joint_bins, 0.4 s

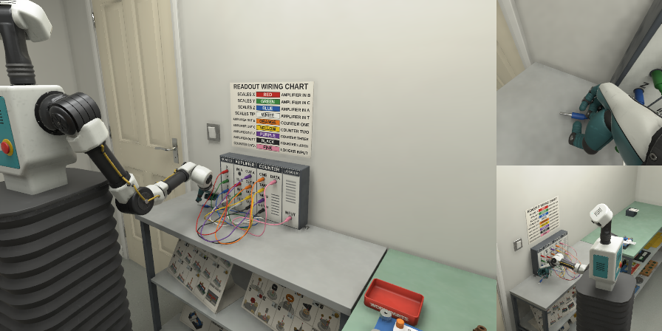R joints 19 6 81 25 -60 13, 567 -196 44, 4 46 -89, 99 -14 -3, 11, tips 17 28 107, 18 65 107, 6 43 75, -10 40 66, -22 39 60. Torso joints 421. Base. Camera -533 -979 595, 86 42 -28, 43 -90 -2

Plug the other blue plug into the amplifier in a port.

134 128 111 131 138 122 28 128 129 128 128 128 128 128 128 128 128 128 128 128 128 128 128 128 128 128
